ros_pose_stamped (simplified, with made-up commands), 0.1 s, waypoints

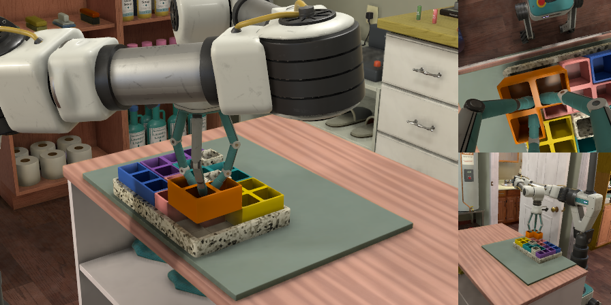R 366 -157 104, 3 2 -100, 66 75 4, 7, tips 0 -4 198, 11 6 199, -12 6 199. Camera -177 -1044 605, 51 77 -39, 83 -55 0
pose: {position: {x: 0.3662, y: -0.1568, z: 0.1035}, orientation: {x: 0.356, y: 0.934, z: 0.015, w: 0.013}}
gripper: {position: 0.0069}
thumb: {thumb_x: 0.0000, thumb_y: -0.0040, thumb_z: 0.1980}
index: {index_x: 0.0111, index_y: 0.0062, index_z: 0.1985}
middle: {middle_x: -0.0115, middle_y: 0.0055, middle_z: 0.1990}

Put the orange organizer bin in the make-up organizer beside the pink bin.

pose: {position: {x: 0.3675, y: -0.1546, z: 0.0878}, orientation: {x: 0.360, y: 0.933, z: 0.011, w: 0.009}}
gripper: {position: 0.0280}
thumb: {thumb_x: -0.0010, thumb_y: 0.0139, thumb_z: 0.1910}
index: {index_x: -0.0199, index_y: -0.0107, index_z: 0.1825}
middle: {middle_x: 0.0202, middle_y: -0.0117, middle_z: 0.1828}
